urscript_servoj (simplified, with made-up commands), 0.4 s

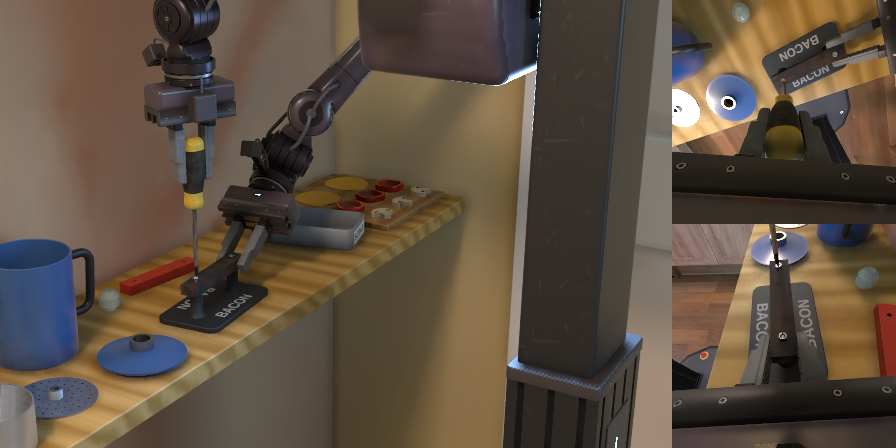R joints 58 38 -111 73 -14 36 -145, 431 -59 903, -9 83 -56, 99 11 0, 25. L joints 111 13 -129 108 -52 10 -24, 416 48 1069, 0 0 -100, -42 -91 0, 28. Torso joints 927. Base. Camera -477 1169 1500, 48 -81 -33, -86 -52 1
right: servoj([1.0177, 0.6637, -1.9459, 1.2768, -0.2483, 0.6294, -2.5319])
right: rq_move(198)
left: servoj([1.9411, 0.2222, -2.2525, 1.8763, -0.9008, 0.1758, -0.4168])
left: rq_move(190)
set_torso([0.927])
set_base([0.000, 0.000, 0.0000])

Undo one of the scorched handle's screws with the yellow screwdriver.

right: servoj([1.0182, 0.6651, -1.9450, 1.2782, -0.2479, 0.6294, -2.5310])
right: rq_move(255)
left: servoj([1.9600, 0.2074, -2.2746, 1.8747, -0.8794, 0.1935, -1.3078])
left: rq_move(255)
set_base([0.000, 0.000, -0.0001])
